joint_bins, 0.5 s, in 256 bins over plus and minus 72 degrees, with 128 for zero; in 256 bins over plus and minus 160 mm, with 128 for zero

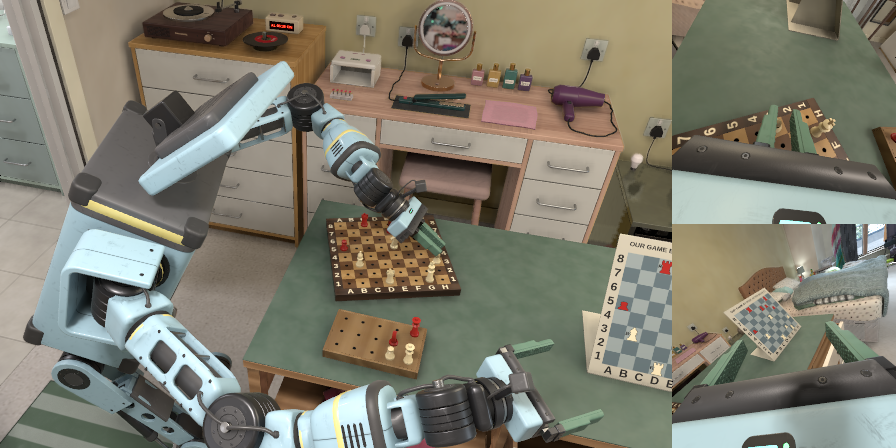R joints 100 46 -37 54 -81 38 -32, 787 -453 1169, 93 35 -8, 34 -93 -15, 110. L joints 133 27 -113 93 -132 37 71, 689 58 1001, 75 -35 -56, -42 -91 1, 19. Torso joints 398. Base. Camera 431 -981 1848, 1 80 -60, 100 0 2

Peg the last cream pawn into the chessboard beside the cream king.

129 128 128 128 128 128 128 255 138 111 134 131 137 142 136 43 127 128 128 128
